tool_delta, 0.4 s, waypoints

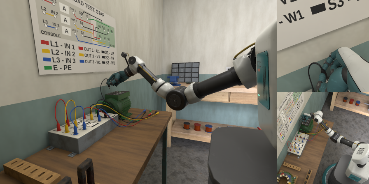R -188 95 824, -65 64 -41, -53 -1 85, 0, tips 18 35 106, 18 57 108, 7 45 62, -10 43 56, -22 42 51. Base. Camera 306, 0 17 99, 100 2 0

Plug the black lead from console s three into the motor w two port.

R481493507499499498501t501507497i502493495m500499501r500500500l501500500 B500500500
